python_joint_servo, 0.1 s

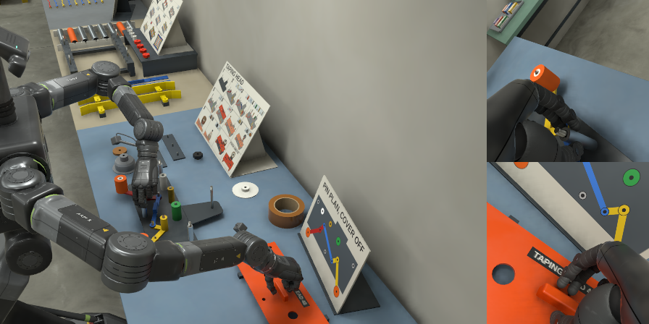R joints 86 61 -106 74 79 -34 23, 577 -440 39, 0 0 -100, 100 0 0, 26, tips 15 25 124, 24 66 125, 6 66 125, -10 40 66, -21 39 60. L joints 87 34 -102 112 111 -48 -51, 313 3 84, 0 -4 -100, 44 90 -4, 10, tips 16 -34 124, 24 -59 125, 6 -59 126, -10 -37 59, -22 -40 52. Torso joints 333. Base. Camera 128 -1243 1063, 32 76 -56, 92 -38 1
right.servo_j([1.498, 1.056, -1.857, 1.291, 1.380, -0.592, 0.398])
right.gripper.move(0.026)
right.move_thumb(0.015, 0.025, 0.124)
right.move_index(0.024, 0.066, 0.125)
right.move_middle(0.006, 0.066, 0.125)
right.move_ring(-0.010, 0.040, 0.066)
right.move_little(-0.021, 0.039, 0.060)
left.servo_j([1.515, 0.585, -1.775, 1.950, 1.934, -0.844, -0.884])
left.gripper.move(0.010)
left.move_thumb(0.016, -0.034, 0.124)
left.move_index(0.024, -0.059, 0.125)
left.move_middle(0.006, -0.059, 0.126)
left.move_ring(-0.010, -0.037, 0.059)
left.move_little(-0.022, -0.040, 0.052)
torso.move(0.333)
base.move(0.000, 0.000, 0.000)

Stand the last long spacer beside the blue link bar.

right.servo_j([1.481, 1.051, -1.858, 1.284, 1.371, -0.574, 0.407])
right.gripper.move(0.019)
right.move_thumb(0.015, 0.028, 0.124)
right.move_index(0.024, 0.061, 0.125)
right.move_middle(0.006, 0.061, 0.125)
right.move_little(-0.021, 0.039, 0.059)
left.servo_j([1.555, 0.596, -1.738, 1.972, 1.966, -0.880, -0.857])
left.gripper.move(0.018)
left.move_thumb(0.016, -0.028, 0.124)
left.move_index(0.024, -0.065, 0.125)
left.move_middle(0.006, -0.066, 0.125)
left.move_ring(-0.010, -0.037, 0.061)
left.move_little(-0.021, -0.041, 0.052)
